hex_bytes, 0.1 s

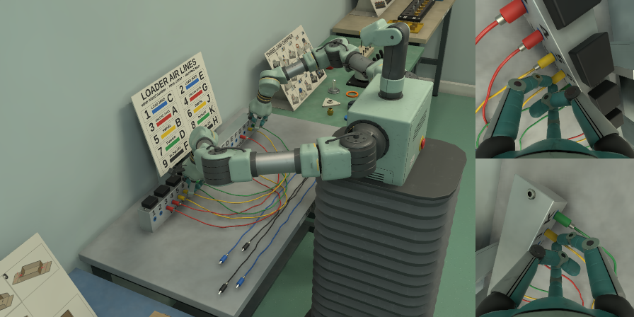R 6 1103 1955, -30 94 17, 82 35 -46, 19, tips 0 29 101, 8 9 144, -8 8 144. L -228 1103 1534, -31 94 16, -82 -35 46, 19, tips 0 -28 100, 8 -9 142, -8 -8 143. Base. Camera 1160, -3 54 84, 100 5 0

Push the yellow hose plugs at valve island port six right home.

800800800800800800E058008008008008008008008008007FE7F4800800800800E1E80080080D800800800800800800800800800
